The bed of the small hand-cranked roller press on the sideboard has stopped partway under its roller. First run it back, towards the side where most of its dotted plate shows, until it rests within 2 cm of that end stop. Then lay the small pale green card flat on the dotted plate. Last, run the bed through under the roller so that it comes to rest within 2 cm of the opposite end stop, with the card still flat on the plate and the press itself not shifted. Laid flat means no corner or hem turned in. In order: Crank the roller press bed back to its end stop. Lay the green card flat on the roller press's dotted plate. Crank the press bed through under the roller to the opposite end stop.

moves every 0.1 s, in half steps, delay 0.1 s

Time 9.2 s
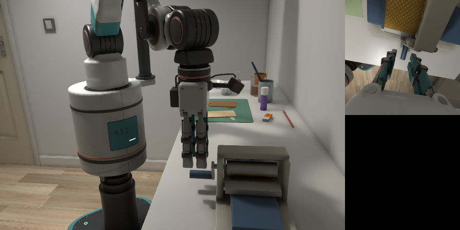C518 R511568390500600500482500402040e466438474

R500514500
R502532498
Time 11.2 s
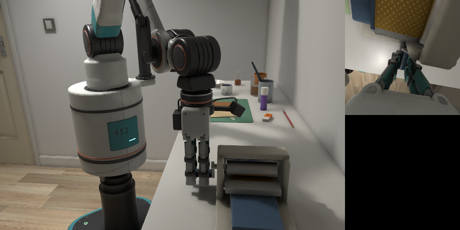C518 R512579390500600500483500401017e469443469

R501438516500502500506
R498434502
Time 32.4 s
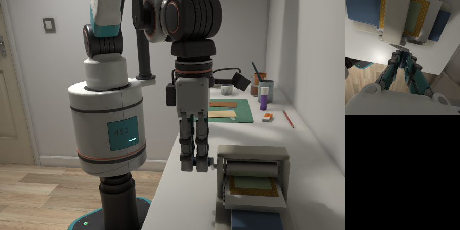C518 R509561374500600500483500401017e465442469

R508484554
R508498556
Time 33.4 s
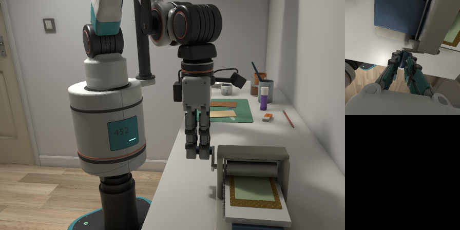C518 R512566392500600500483500401017e466436477

R498496502500500500500
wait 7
R498498502500500500533
hold
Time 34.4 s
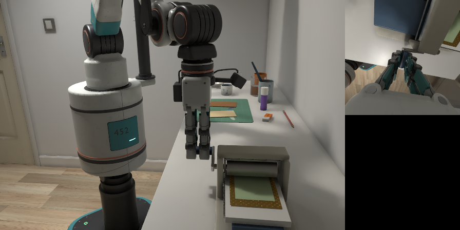C518 R512566392500600500483500401017e466436477

R500496502
R500496502
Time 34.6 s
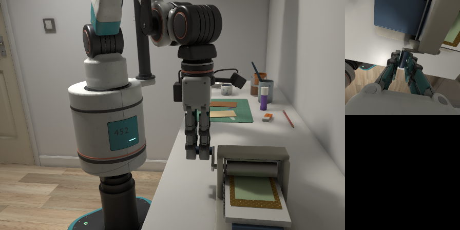C518 R512566393500600500483500401020e466436477

hold
hold
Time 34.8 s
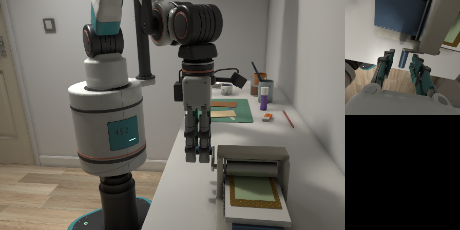C518 R512566393500600500483500401050e466436477

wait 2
R498496500
R498484502
R498466502
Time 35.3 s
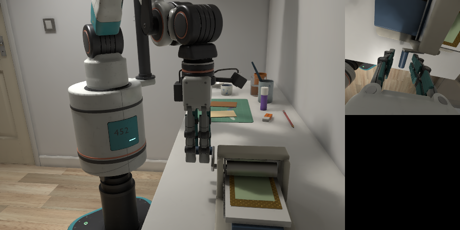C518 R512566393500600500483500401050e466436477

R495448503
R488434503
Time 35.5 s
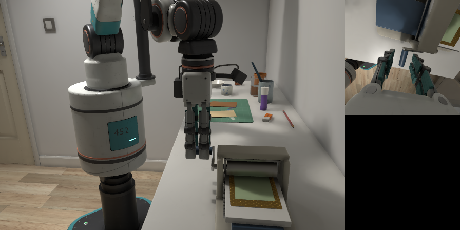C518 R512562393500600500483500401050e465435478

R480430504
R473432506
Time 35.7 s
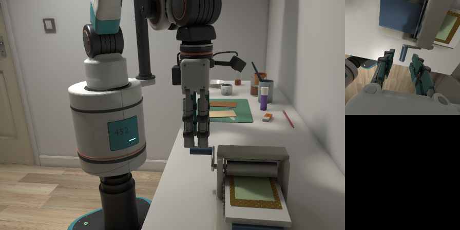C518 R512557393500600500483500401050e463432482

R471440506
R475450506
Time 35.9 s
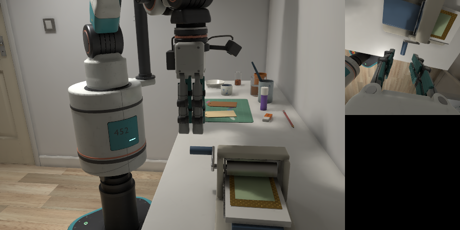C518 R509548393500600500483500401050e460429486

R482466504
hold
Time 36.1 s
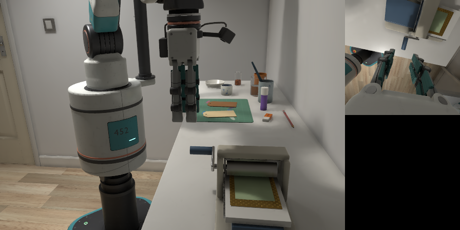C518 R506542394500600500483500401050e457426489

hold
hold
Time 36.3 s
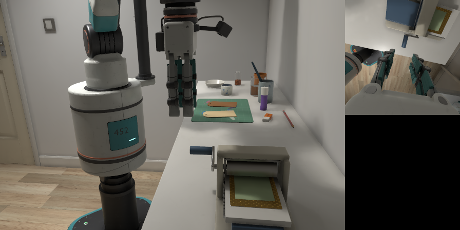C518 R505541394500600500483500401050e457426490

hold
hold
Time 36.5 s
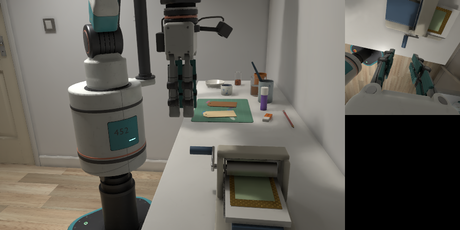C518 R505541394500600500483500401050e457426489

hold
hold
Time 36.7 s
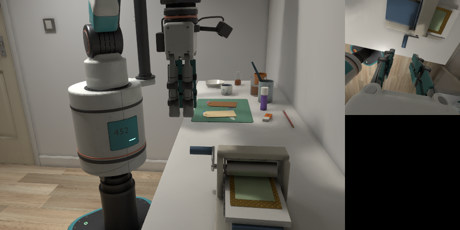C518 R505541394500600500483500401050e457426490

hold
hold
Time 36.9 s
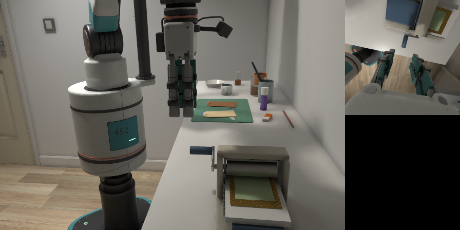C518 R505541394500600500483500401050e457426490

hold
hold
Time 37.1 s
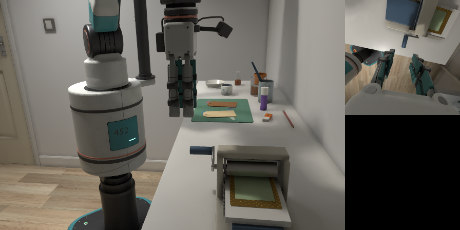C518 R505541394500600500483500401050e457426490

done
